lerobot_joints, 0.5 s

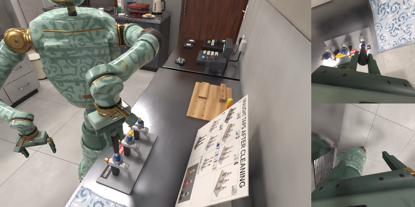R joints 18 47 -45 116 77 -109 84, 327 -250 822, 0 0 -100, 0 -100 0, 110. L joints 108 13 -107 56 141 -105 100, 590 119 1119, 0 0 -100, 44 -90 0, 26. Torso joints 391. Base. Camera 987 142 1561, -76 20 -61, 24 97 2
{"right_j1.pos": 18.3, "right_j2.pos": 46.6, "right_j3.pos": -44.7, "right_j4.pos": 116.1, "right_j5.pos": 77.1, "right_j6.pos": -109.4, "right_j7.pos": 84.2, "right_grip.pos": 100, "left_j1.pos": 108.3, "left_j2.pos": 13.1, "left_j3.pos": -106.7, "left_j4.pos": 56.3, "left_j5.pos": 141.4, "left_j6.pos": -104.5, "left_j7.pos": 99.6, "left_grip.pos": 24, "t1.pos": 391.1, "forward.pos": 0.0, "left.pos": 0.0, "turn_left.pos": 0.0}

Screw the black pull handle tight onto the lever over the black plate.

{"right_j1.pos": 18.2, "right_j2.pos": 46.5, "right_j3.pos": -44.8, "right_j4.pos": 116.1, "right_j5.pos": 77.0, "right_j6.pos": -109.3, "right_j7.pos": 84.2, "right_grip.pos": 100, "left_j1.pos": 103.5, "left_j2.pos": 14.5, "left_j3.pos": -96.2, "left_j4.pos": 57.1, "left_j5.pos": 135.3, "left_j6.pos": -111.1, "left_j7.pos": 54.0, "left_grip.pos": 15, "t1.pos": 391.7, "forward.pos": 0.0, "left.pos": 0.0, "turn_left.pos": 0.0}
